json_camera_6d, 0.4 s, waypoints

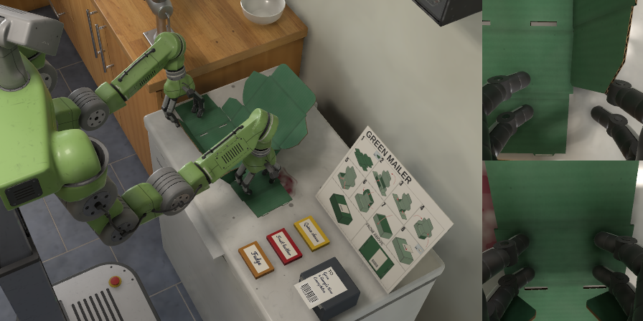R 48 61 1992, -3 61 79, -85 40 -34, 60, tips 19 -38 147, 18 38 147, -18 38 147, -18 -37 147. L -176 -141 2132, 13 79 60, -85 40 -34, 60, tips 18 38 147, 18 -38 147, -18 -37 147, -18 38 147. Base. Camera 1623, 2 -62 -79
{"right": {"position": [0.048, 0.061, 1.992], "rotation": [0.530, 0.678, -0.509, -0.847, 0.404, -0.345], "gripper": 0.060, "thumb": [0.019, -0.038, 0.147], "index": [0.018, 0.038, 0.147], "middle": [-0.018, 0.038, 0.147], "ring": [-0.018, -0.037, 0.147]}, "left": {"position": [-0.176, -0.141, 2.132], "rotation": [0.508, 0.469, -0.723, -0.851, 0.403, -0.336], "gripper": 0.060, "thumb": [0.018, 0.038, 0.147], "index": [0.018, -0.038, 0.147], "middle": [-0.018, -0.037, 0.147], "ring": [-0.018, 0.038, 0.147]}, "base": [0.000, 0.000, 0.000]}

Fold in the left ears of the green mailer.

{"right": {"position": [0.046, 0.072, 2.005], "rotation": [0.529, 0.675, -0.514, -0.848, 0.404, -0.342], "gripper": 0.057, "thumb": [0.019, -0.038, 0.147], "index": [0.018, 0.035, 0.148], "middle": [-0.018, 0.033, 0.148], "ring": [-0.018, -0.044, 0.147]}, "left": {"position": [-0.118, -0.147, 2.141], "rotation": [0.508, 0.466, -0.724, -0.851, 0.402, -0.338], "gripper": 0.060, "thumb": [0.019, 0.038, 0.146], "index": [0.018, -0.038, 0.147], "middle": [-0.018, -0.037, 0.147], "ring": [-0.018, 0.038, 0.147]}, "base": [0.000, 0.000, 0.000]}
